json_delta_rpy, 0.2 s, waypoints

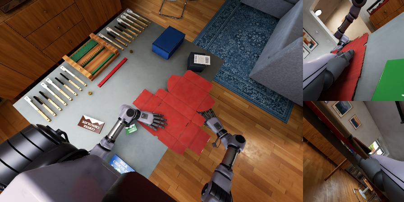R 520 -206 708, 36 46 -81, 26 79 56, 26, tips 55 104 74, 30 141 99, 5 149 108, -20 145 98, -44 122 85. L 293 82 711, 12 -34 -93, -30 89 -36, 31, tips 55 -104 75, 31 -145 95, 5 -156 99, -20 -146 95, -44 -122 86. Base. Camera 204 28 1523, 26 17 -95, 55 -84 0

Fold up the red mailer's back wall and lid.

{"right": {"position": {"x": 7.4, "y": 11.1, "z": 15.6}, "rotation": {"roll": -2.7, "pitch": 0.7, "yaw": 4.5}, "grip": 0.29, "thumb": {"thumb_x": 0.1, "thumb_y": 0.0, "thumb_z": 0.0}, "index": {"index_x": 0.2, "index_y": 0.4, "index_z": -1.4}, "middle": {"middle_x": 0.0, "middle_y": 5.2, "middle_z": -6.2}, "ring": {"ring_x": 0.0, "ring_y": -0.2, "ring_z": -0.9}, "little": {"little_x": 0.2, "little_y": -0.3, "little_z": 0.0}}, "left": {"position": {"x": -2.8, "y": 2.2, "z": -8.3}, "rotation": {"roll": 2.4, "pitch": 1.6, "yaw": 0.0}, "grip": 0.16, "thumb": {"thumb_x": 0.2, "thumb_y": -0.3, "thumb_z": 0.2}, "index": {"index_x": -1.0, "index_y": 5.0, "index_z": 5.0}, "middle": {"middle_x": 0.0, "middle_y": 9.0, "middle_z": 10.0}, "ring": {"ring_x": 0.9, "ring_y": 6.2, "ring_z": 7.4}, "little": {"little_x": 0.0, "little_y": 1.0, "little_z": 0.0}}}
